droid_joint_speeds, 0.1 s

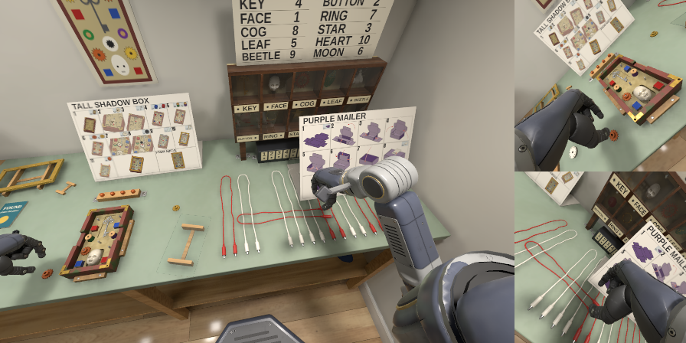R joints 71 36 -64 128 38 -98 12, 409 -246 144, 0 0 -100, 99 14 0, 24, tips 15 19 124, 15 74 125, 7 43 74, -10 40 66, -21 39 59. L joints 90 42 -44 84 59 -89 -47, 386 532 75, 1 -1 -100, -98 19 -1, 10, tips 15 -29 125, 15 -65 125, 7 -43 74, -10 -41 65, -22 -40 59. Torso joints 558. Base. Camera 110 -12 619, 67 -11 -73, -17 -99 0

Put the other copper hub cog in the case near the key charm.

[0.00, 0.00, 0.00, 0.00, 0.00, 0.00, 0.00, 0.75, 0.000, 0.000, 0.000, 0.000, 0.000, 0.000, 0.000, 0.000, 0.000, 0.000, 0.000, 0.000, 0.000, 0.000, 0.000, 0.02, -0.12, -0.01, -0.25, -0.06, 0.18, -0.30, 0.90, 0.000, 0.000, 0.000, 0.000, 0.000, 0.000, 0.000, 0.000, 0.000, 0.000, 0.000, 0.000, 0.000, 0.000, 0.000, 0.000, 0.000, 0.000, 0.00]
